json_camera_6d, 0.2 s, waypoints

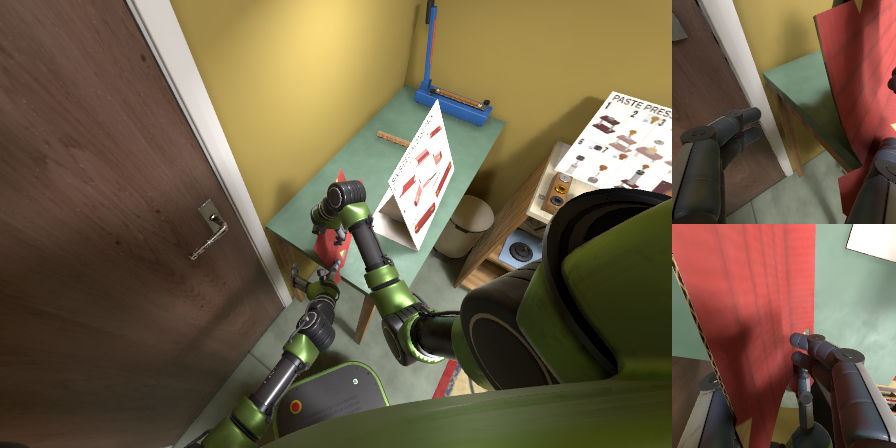R -12 47 901, 13 56 81, 96 13 -24, 17, tips 0 -19 146, 12 15 147, -12 15 147. L -91 134 877, -47 -49 74, 88 -19 43, 121, tips 0 105 125, 12 -33 147, -12 -33 147. Base. Head -20 57. Camera 1660, 0 -54 -84
{"right": {"position": [-0.012, 0.047, 0.901], "rotation": [0.240, -0.816, 0.526, 0.962, 0.126, -0.244], "gripper": 0.017, "thumb": [0.000, -0.019, 0.146], "index": [0.012, 0.015, 0.147], "middle": [-0.012, 0.015, 0.147]}, "left": {"position": [-0.091, 0.134, 0.877], "rotation": [0.071, -0.852, -0.519, 0.880, -0.191, 0.435], "gripper": 0.121, "thumb": [0.000, 0.105, 0.125], "index": [0.012, -0.033, 0.147], "middle": [-0.012, -0.033, 0.147]}, "base": [0.000, 0.000, 0.000], "head": [-0.351, 0.999]}

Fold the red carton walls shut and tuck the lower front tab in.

{"right": {"position": [-0.001, 0.048, 0.902], "rotation": [0.240, -0.817, 0.524, 0.971, 0.201, -0.132], "gripper": 0.001, "thumb": [0.000, -0.013, 0.144], "index": [0.012, 0.015, 0.147], "middle": [-0.012, 0.015, 0.147]}, "left": {"position": [-0.095, 0.143, 0.886], "rotation": [0.146, -0.867, -0.477, 0.848, -0.139, 0.512], "gripper": 0.103, "thumb": [0.000, 0.091, 0.138], "index": [0.012, -0.033, 0.147], "middle": [-0.012, -0.032, 0.147]}, "base": [0.000, 0.000, 0.000], "head": [-0.352, 0.999]}
